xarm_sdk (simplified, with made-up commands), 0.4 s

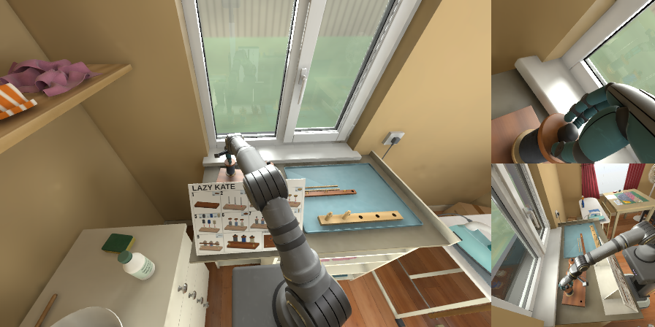R 646 200 144, 0 1 -100, 98 21 0, 28, tips 12 19 105, 18 59 105, 3 60 105. Base. Camera 22 154 717, 72 -5 -69, -6 -100 0
arm.set_servo_cartesian([646.3, 199.5, 144.2, 179.9, -0.5, 102.0])
arm.set_gripper_position(295)
arm.move_thumb(12.2, 19.1, 104.8)
arm.move_index(17.9, 59.5, 105.4)
arm.move_middle(3.5, 59.8, 105.3)
base.move(0.0, 0.0, 0.0)

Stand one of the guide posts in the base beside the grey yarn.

arm.set_servo_cartesian([645.8, 198.6, 176.5, 179.9, -0.5, 102.0])
arm.set_gripper_position(300)
arm.move_thumb(12.4, 18.8, 104.8)
arm.move_index(17.9, 59.6, 105.3)
arm.move_middle(3.5, 60.4, 105.3)
base.move(0.0, 0.1, 0.0)
